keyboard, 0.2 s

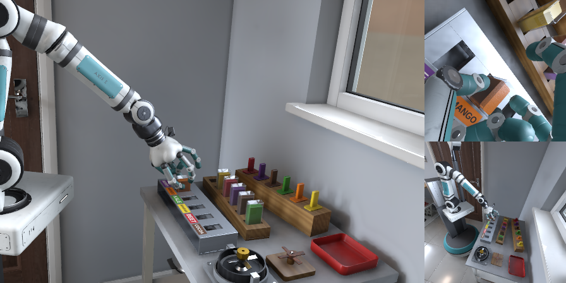R -52 473 1116, 52 83 19, 38 -3 -92, 35, tips 0 -24 146, 63 -21 147, 15 22 147, -15 21 147, 20 7 93. Base. Camera 559, 2 30 95, 100 -8 0

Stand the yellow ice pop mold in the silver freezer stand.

> z3 middle 0 0 -1
